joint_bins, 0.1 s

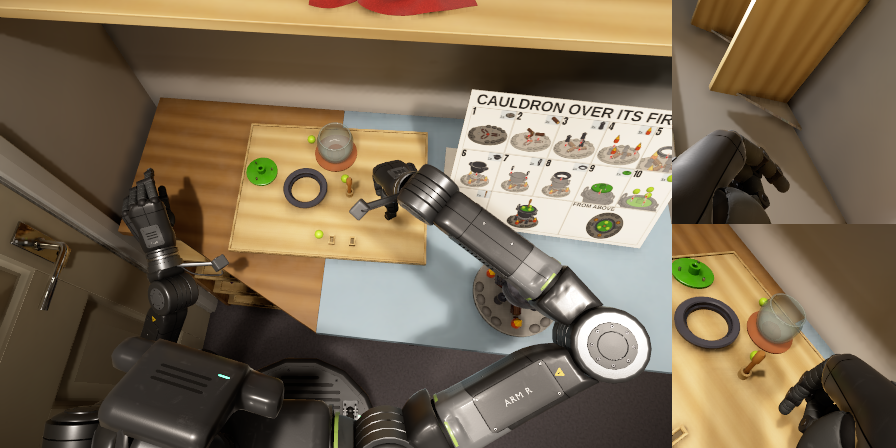R joints 129 63 -107 115 89 -65 37, 491 -238 120, -8 3 -100, 95 30 -6, 25, tips 15 19 125, 15 75 126, 6 43 74, -10 40 66, -22 39 60. L joints 17 14 -21 134 -58 -47 52, 522 213 154, 94 26 -24, -23 -9 -97, 22, tips 15 -21 124, 15 -72 125, 7 -43 74, -10 -40 66, -22 -39 60. Torso joints 186. Base. Camera 120 -179 927, 37 4 -93, 1 -100 -4

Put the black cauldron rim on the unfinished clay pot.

123 115 127 122 126 136 130 66 128 128 128 128 128 128 128 128 128 128 128 128 128 128 128 127 128 128 127 127 129 129 59 128 128 128 128 128 128 128 128 128 128 128 128 128 128 128 129 128 128 128
